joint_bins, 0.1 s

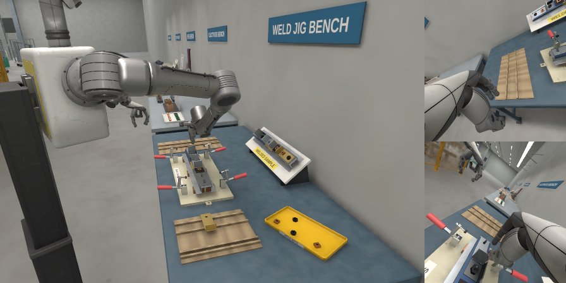R joints 79 24 -111 83 -2 -9 95, 615 149 147, 9 21 -97, 41 88 23, 5, tips 16 36 134, 17 66 135, 7 47 80, -10 43 71. L joints -9 82 -20 122 34 -46 57, 493 501 186, 0 0 -100, -100 -8 0, 50, tips 13 -18 134, 26 -83 136, 7 -84 136, -11 -44 71. Torso joints 915. Base. Camera -136 -964 649, 58 73 -36, 77 -63 -3

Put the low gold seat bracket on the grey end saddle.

128 127 128 126 129 129 128 12 128 128 128 128 128 128 128 128 128 128 128 128 129 128 127 127 129 129 127 122 128 128 128 128 128 128 128 128 128 128 128 128 128 130 133 126
